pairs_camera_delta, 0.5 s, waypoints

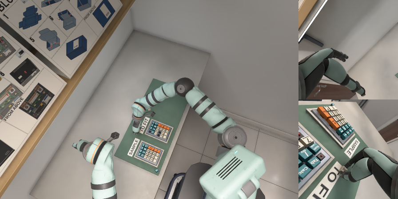R -64 186 1300, 8 33 94, -39 88 -27, 5, tips 13 26 105, 13 50 106, 5 37 61. L -224 196 819, 2 46 89, 92 34 -20, 81, tips 13 10 103, 18 -89 104, 3 -90 105. Base. Camera 2113, -3 -46 -89

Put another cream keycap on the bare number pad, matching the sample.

R: position x=+28 y=-13 z=-33 rotation rx=-0.7 ry=-0.3 rz=+0.3 grip=-5 thumb thumb_x=+0 thumb_y=+3 thumb_z=-1 index index_x=+0 index_y=-3 index_z=-1 middle middle_x=+0 middle_y=+0 middle_z=-2 | L: position x=+0 y=+0 z=+0 rotation rx=+0.0 ry=+0.2 rz=-0.1 | base forward=+0 left=+0 turn_left=+0.0
